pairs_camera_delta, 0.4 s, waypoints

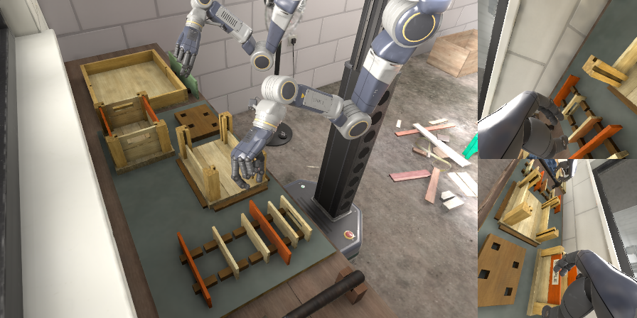R -195 -333 1126, -40 68 62, 3 68 -73, 61, tips 15 9 124, 24 84 126, 6 84 125, -10 40 66, -22 39 60. L 33 55 786, 20 91 35, 88 -33 35, 24, tips 15 -27 124, 24 -66 125, 6 -66 126, -10 -40 66, -21 -39 60. Base. Camera 1550, -1 -73 -68

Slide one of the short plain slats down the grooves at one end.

R: position x=+0 y=+0 z=+0 rotation rx=+0.1 ry=+0.0 rz=+0.0 grip=-1 thumb thumb_x=+0 thumb_y=+0 thumb_z=+0 index index_x=+0 index_y=+0 index_z=+0 middle middle_x=+0 middle_y=-1 middle_z=+0 ring ring_x=+0 ring_y=-1 ring_z=+0 little little_x=+0 little_y=+0 little_z=+0 | L: position x=+11 y=+121 z=+4 rotation rx=+0.5 ry=+0.0 rz=-0.1 grip=-1 thumb thumb_x=+0 thumb_y=+0 thumb_z=+0 index index_x=+0 index_y=+0 index_z=+0 middle middle_x=+0 middle_y=+0 middle_z=+0 ring ring_x=+0 ring_y=+0 ring_z=+0 little little_x=+1 little_y=+0 little_z=-1
